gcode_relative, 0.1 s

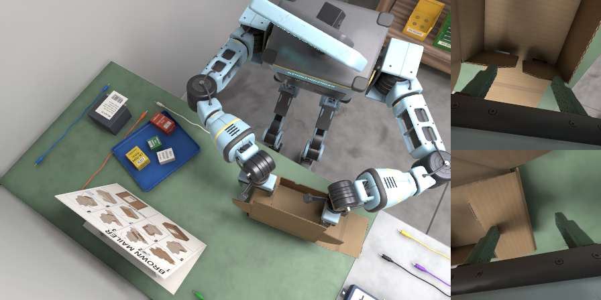R 560 -44 112, 0 -1 -100, 2 -100 1, 90. L 544 203 83, 0 0 -100, -100 -1 0, 86. Base. Camera 908 50 1232, -36 -20 -91, -40 92 -5

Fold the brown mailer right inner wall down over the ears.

T1 G91 G1 X0.0 Y3.7 Z-7.4 A0.2 B-1.9 C0.2 S89.9
